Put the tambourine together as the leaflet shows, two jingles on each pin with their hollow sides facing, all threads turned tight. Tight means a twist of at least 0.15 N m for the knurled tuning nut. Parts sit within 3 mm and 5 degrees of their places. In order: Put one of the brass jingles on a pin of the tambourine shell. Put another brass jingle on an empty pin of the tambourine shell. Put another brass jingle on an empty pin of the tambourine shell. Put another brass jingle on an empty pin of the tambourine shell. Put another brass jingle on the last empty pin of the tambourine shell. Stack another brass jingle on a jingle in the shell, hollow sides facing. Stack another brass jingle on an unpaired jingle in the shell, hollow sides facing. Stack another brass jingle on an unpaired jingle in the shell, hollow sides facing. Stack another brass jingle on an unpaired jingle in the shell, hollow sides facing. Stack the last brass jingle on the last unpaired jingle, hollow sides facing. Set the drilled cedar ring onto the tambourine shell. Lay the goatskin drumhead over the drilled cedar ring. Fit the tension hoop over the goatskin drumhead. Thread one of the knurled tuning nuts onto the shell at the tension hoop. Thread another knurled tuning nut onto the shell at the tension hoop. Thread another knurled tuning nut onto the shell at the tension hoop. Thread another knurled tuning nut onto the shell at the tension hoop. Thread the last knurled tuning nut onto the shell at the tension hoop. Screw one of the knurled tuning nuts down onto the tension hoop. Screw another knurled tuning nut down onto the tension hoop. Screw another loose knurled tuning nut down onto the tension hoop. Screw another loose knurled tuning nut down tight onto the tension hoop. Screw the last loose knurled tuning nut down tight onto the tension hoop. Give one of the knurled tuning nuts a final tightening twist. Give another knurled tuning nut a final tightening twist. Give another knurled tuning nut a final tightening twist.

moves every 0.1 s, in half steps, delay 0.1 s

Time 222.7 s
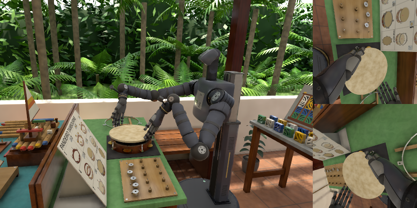C514 R453601561554532422444583495030t555604574i527643596m504653603r483645597l461623585e499588652 L484601535416532543497417556029t555396575i526357597m504347603r482355598l460380588e560622490

R509502488498496490500m499496504r500493508 L492500504508500500500
R509508488m499495505 L494506506508502502500l500498497
R508512490m499494506 L496510506
R510514490m499495505 L496512506m499505505
R510514490m499497503 L494512508
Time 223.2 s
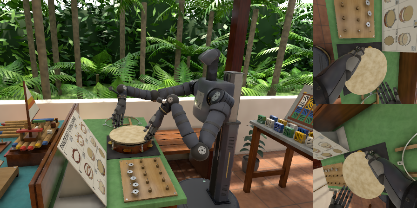C514 R453603561556532423446584496029t555604574i527643596m504652604r482644599l461623585e499587651 L484603534416533544495416554030t555396575i526357597m504347602r482355597l461380588e560623490

R510514490 L494514508
R510514490r500494506 L496512508m499506506
R510512490m499497502r500495505 L496510508m499506507
R510508490m499498502 L494506508r500509509
R510506490m499498501 L494504506
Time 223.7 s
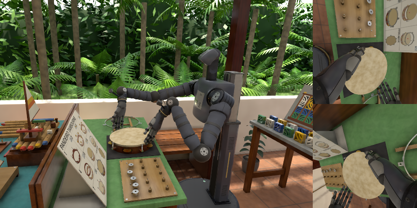C514 R453607561556532423446584496029t555604574i527643596m504652604r482644598l461623585e500589651 L484607535416533544495416554030t555396575i526357597m504346601r482354596l461380589e563625490

R510506490m499498501 L496504506
R510506490m499498500 L496504508
R510504492m499499499 L496506508r501508509
R508504492m499499498 L496506508r501508509
R508506492m499498500 L496504506
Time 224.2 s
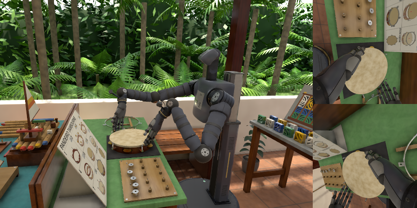C514 R453609561556532423447584496030t555604574i527643596m504654600r482646596l461623585e500590651 L484609535416533544495416554029t555396575i526357597m504347603r482355598l461380589e565626490

Rm499497502r501492508 L496502506
Rr501491509 Lr501507507
Rm500498503
Rm500498503 Lm499504504
Rm500497504
hold
Rm499497504r500491510 Lr501507506
Rm499497505
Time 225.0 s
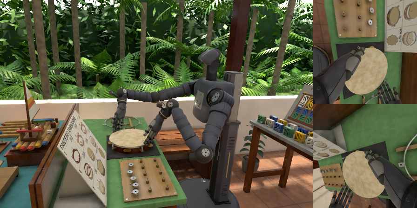C514 R453609561556532423446584496030t555604574i527643596m504654599r483646595l461623585e500591651 L484609535416533544495416554029t555396575i526357597m504347603r482356598l461380589e565626490

R508500492 Lr501506506
R506500498494498498500m499496505r500490511 L502500502502502506500m499503504
R502500504492498500500m499496505r500490511 L510500498500502510500r501506507e526514501
R496500508 L514500495r501507507e530518507
R492496508r500492508 L514496493m499504504r501505506e524516507
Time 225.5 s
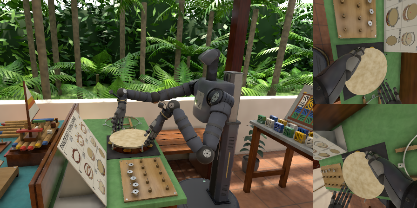C514 R453609562556531423445583494029t555604574i527643596m504651604r482642601l461623585e500591652 L485609534416531544498417555029t555396575i526357597m504348604r483357600l461380588e567627490

R492480506m501502498r500495504 L510480494m500504503r500503504
R496460504m501503497r500498501 L506460498m501498497r500503503
R497446512r500500499 L498446506m501495495r500502502
R497442524500504500500r500504496 L491442516502504500500r500499498
R496462548500512500500r500507494e502490550 L481462531500512500500r500495495
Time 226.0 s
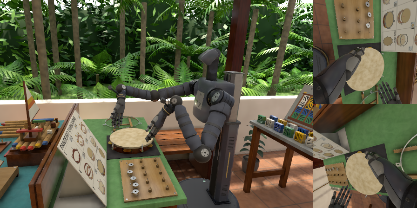C514 R451600565556529423446584493030t555604574i527643596m504653602r482637605l461623585e499588652 L486600534415529545500416554029t555396575i526357597m504347603r483362605l461379588e564626492

R495486568500520500500r500506494 L470486543500520498500r499494494
R494500578502522500500r500503496 L464498550500522498500m500499499r499496495
R494500578502520500500r500500499 L463500554498522498500
R494500576502520500500r500499500 L463500554498522498500m500499499r500498497e467486518
R496500576502520500500r500503496 L461500554500522498500m500499499r500497497
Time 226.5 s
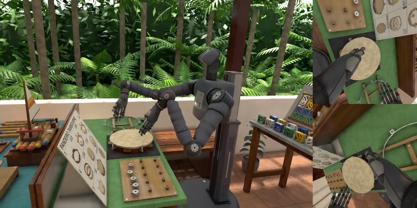C514 R449597583541531414446584504030t555604574i527643596m504653602r482642602l461623585e502589669 L478597547426531559508416554030t555396575i526357597m504345601r482358601l461379588e552623498

R496500576502520500500 L461500554500522498500e467484517
R496502576502522500500 L463500556500522498500e467480515
R494500576502522500500 L461500556498520500500r500499498e467480520
R497500574502520498500 L461500556498520500500
R497500572502520498500 L461500556498522498500r500501500
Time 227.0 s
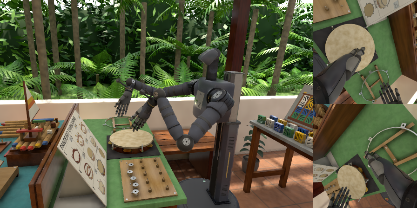C514 R447597604522533408448584517030t555604574i527643596m504653602r483642602l461623585e510590687 L468597563440533573518417552031t555396575i526357597m504345600r482355597l461379588e543617503

R497502572502520500500 L459500558500522498500r500501501
R495500572502520500500 L459500560500522498500
R495500570502520500500 L459500560498520498500e465468526
R497500568502520500500 L459500560498520500500e465464524
R497500568502522498500 L459500560498520500500
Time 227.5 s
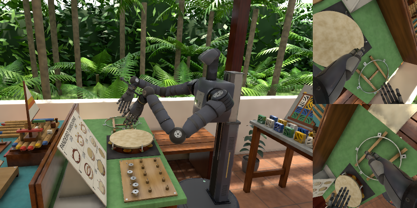C514 R445598625502534406453583529030t555604574i527643596m504653602r483642602l461623585e521589702 L456597582458535584528417548031t555396575i526357597m504345600r482355597l461379588e531609514

R495500568502522498500e534486540 L459500562498520498500
R495500568502520500500e534484538 L457500562498522498500
R497500566502520500500 L459500562498520500500
R497502560502520498500 L461500560498518500500
R498506550500516498500 L468506549500516500500
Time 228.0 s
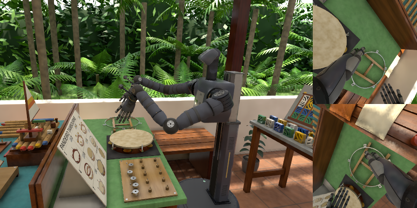C514 R443598642485536408460583539030t555604574i527643596m504653602r483642601l461623585e528586710 L446598598475536590535417544031t555396575i526357597m504345600r482355597l461379588e524602524

R498514538500512500500 L476514535500512500500e487476521
R499520520 L487522519500506500500e494486502
R500522506500502500500 L496522506e498496494
R500516500 L498516498
R500508500 L500506498
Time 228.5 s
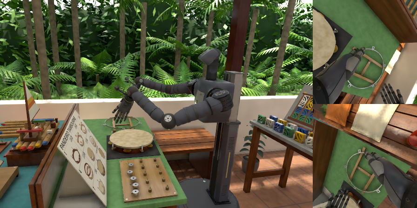C514 R443602649479536409463583542030t555604574i527643596m504653602r483642601l461623585e533586714 L442602605482536591538417541031t555396575i526357597m504345600r482355598l461379588e521597529

hold
hold
hold
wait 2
R500514500 L500516500
R500530500 L500534500
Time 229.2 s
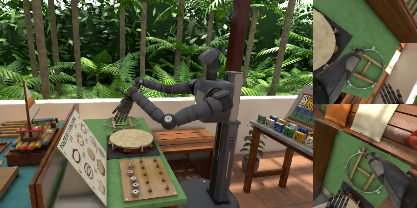C514 R443603649479536409463583542030t555604574i527643596m504653602r483642601l461623585e533586714 L442603605481536591538417541031t555396575i526357597m504345600r482355598l461379588e522597529

R500544500 L500546498
R500550502 L500548500
R500542500 L500542500
R500528500 L500528502
R500514498 L500514502
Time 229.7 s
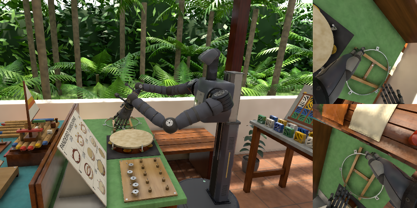C514 R443615649479536409463583541030t555604574i527643596m504653602r483642601l461623585e535590715 L442615605481536591538417541031t555396575i526357597m504345600r482355598l461379588e524604529

R500506494 L500504506
R500500490 L502500508
R501500488 L502500510
R501498488r500499500 L499500512
R501498486r500503496 L499500512
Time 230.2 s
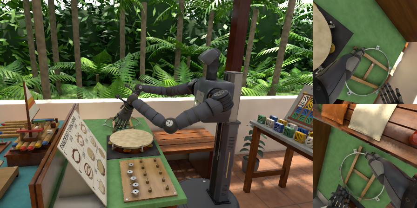C514 R443616647479536409464583542030t555604574i527643596m504653602r483642601l461623585e535591714 L442616607481537591538417541031t555396575i526357597m504345600r482355597l461379588e524604531

R501500486r499503495 L501498512e494492502
R499498486r499503495 L501496514m500502502e494488498
R501488488r500498501 L501488512m500502502e492484496
R500476492r499501498 L502474508m500502502r500503504e492480494
R500454494r500500498 L502452506m500503504e488474497
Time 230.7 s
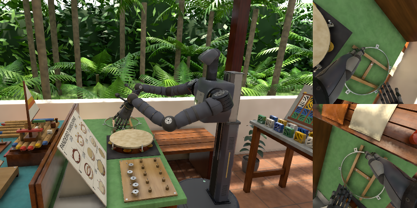C514 R442614645479537410464583543030t555604574i527643596m504655601r482646597l461623585e534591713 L442615609481538591538418542031t555396575i526357597m505343598r482352593l461379588e523601531

R502436494m500498502r500497502 L504436504m500505505r500504506l500501500
R504430490r500499498 L506428500m500505506r500505507
R505432480r500497501 L508430492m500506506r500506507l499497496
R510450456498496500500m500497503r500499498e479488487 L515450471504498500500r501507507
R515474435498492500500e475496481 L527472445504494500500m499505506r501506506l499496495
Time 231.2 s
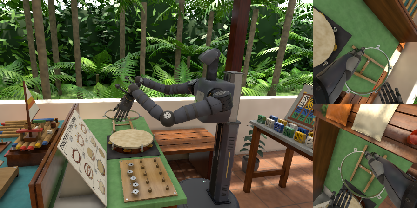C514 R443598643478538410464583543031t555604574i527643596m505656599r482647593l461623585e530587712 L443598607480538590538418543030t555396575i526357597m505346601r482354596l461380589e520593529

R518490419496490500500m500496505r500499501e475506477 L533490431504492500500m499505505r501504504
R520496415496488500500m500497504r500498503 L533496427504494500500m499505505
R522498415496490500500m499496505 L533498427504494500500m500504504
R522498415496490500500m499495507r500497505 L533498429504494500500m500505505
R522498415496490500500m500494507r500496506 L535500428504494500500e533520437
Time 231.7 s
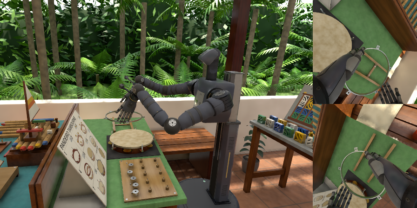C514 R449596621487538408460582540032t555604574i527643596m504657597r482648592l461623585e522588704 L452596585473538588534418546029t555396575i526357597m504348602r482356598l460380588e527599511

R522500415496490500500m500493509 L535498428504492500500e537516436
R522500413496490500500r500495506 L535498428504492500500m500505506
R522498413496490500500m500492509 L533498429504494500500
R522498415496490500500m500493508r500495506 L533498431504494500500m499505505
R524498413496488500500 L533498429504494500500m499504505
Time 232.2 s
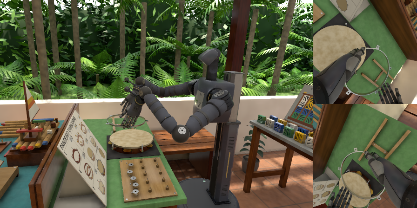C514 R454596602493538408457582538031t555604574i527643596m504655600r482646595l461623585e515590695 L459596565466538586530418548030t555396575i526357597m505347602r482355597l460380588e535602497

R524498413494488500500m500493507r501496506 L533498429504494500500
R522500413494490500500 L535500430504494500500m499504505
R522500413496490500500m500492508e474502447 L533500431504494502500m499504505
R524498413496490498500m500492508 L533498431506494502500m499505505r500504505
R522498413494490498500r501497503 L533498431506494500500
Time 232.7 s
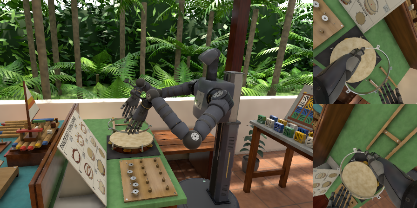C514 R459596580501538408454582534030t555604574i527643596m505654601r482646597l461623585e507591681 L468596544459538583526418551030t555396575i526357597m504345601r482354596l460380588e548604484

R522500417494490500500 L531500435504494500500m500506506
R519508429496492500500m499492508r501496504 L524508447504494500500r501505506
R517516445496494500500 L520516463
R512522466m499492508 L511522482e530520493
R507524484494496498500r501496504 L504522500504500502500r501506506
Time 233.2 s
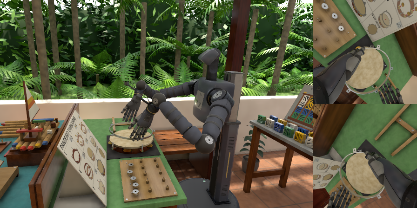C514 R463599564506539408452582531030t555604574i527643596m505653602r482645597l461623585e503591668 L474599528455539580523418552030t555396575i526357597m504346601r482354596l460379588e561604474

R504516492 L500516508m500506507
R504506494m498492508 L500506510r501505506
Rr501496505 L500502508506502502500r501506506
hold
Lr501505506
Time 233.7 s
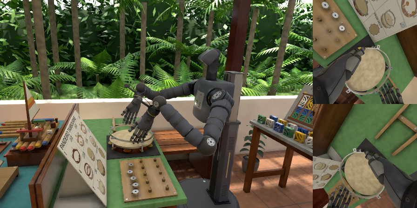C514 R464602563507539408452582531029t555604574i527643596m505653602r482645598l461623585e503593667 L475602528454539580522418553030t555396575i526357597m504346602r482355597l460379588e563606474

Lr501505506
Rm499492508r501496504
Lr500505505
Lm499506506
Lr500506506
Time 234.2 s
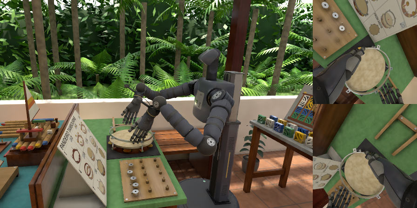C514 R464602564507539408452582531029t555604574i527643596m505652603r482644598l461623585e503593667 L475602528454539580522418553030t555396575i526357597m504346602r482355597l460379588e564606474

hold
R504502492m498493508r501497503 L500498510
R504504492 L501500512m500506506r501506506
R506508492m498493508 L501506512504500502500
R506512492m499493508 L500512510
R504512492r501496505 L500510508r501506506
